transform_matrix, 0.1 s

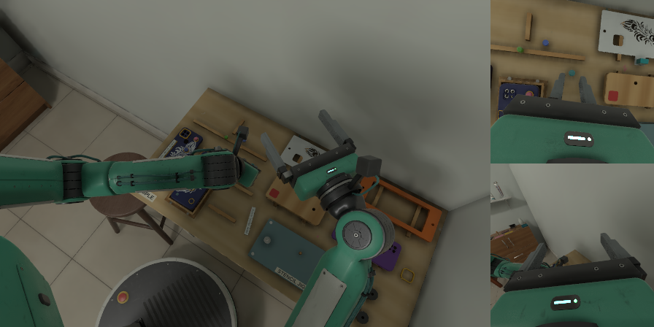R 585 116 347, 14 99 -7, 99 -15 -4, 110. L 544 213 45, 48 19 -86, 37 -93 0, 29. Base. Camera 365 -61 804, 21 34 -91, 84 -55 -1
right matrix: 0.045 0.989 0.143 0.585 0.066 -0.146 0.987 0.116 0.997 -0.035 -0.072 0.347; gripper: 0.110
left matrix: 0.798 0.367 0.478 0.544 0.316 -0.930 0.186 0.213 0.512 0.003 -0.859 0.045; gripper: 0.029
base: 0.000 0.000 0.000

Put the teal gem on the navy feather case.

right matrix: 0.044 0.989 0.143 0.584 0.065 -0.146 0.987 0.116 0.997 -0.034 -0.071 0.347
left matrix: 0.798 0.367 0.478 0.553 0.316 -0.930 0.186 0.218 0.512 0.003 -0.859 0.033
